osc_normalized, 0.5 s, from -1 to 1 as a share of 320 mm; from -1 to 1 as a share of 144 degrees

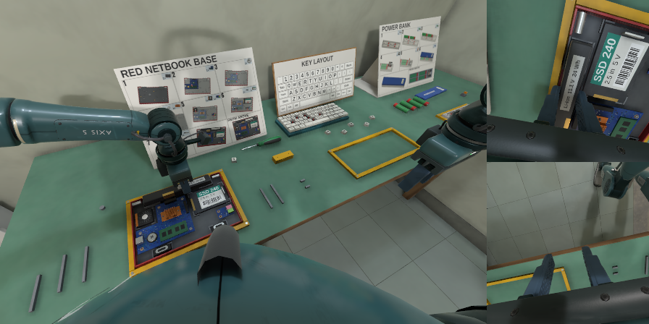R 318 -390 974, 0 1 -100, -33 94 0, 43. L 441 133 849, 1 2 -100, -94 -34 -1, 25. Base. Head -5 48. Camera 107 -7 1302, 67 -6 -74, -9 -100 0

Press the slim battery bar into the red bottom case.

[0.000, 0.000, 0.000, 0.000, 0.000, 0.000, 0.22, 0.001, 0.000, -0.030, 0.000, 0.000, 0.000, 1.00, 0.000, 0.000, 0.000, 0.000, 0.000]
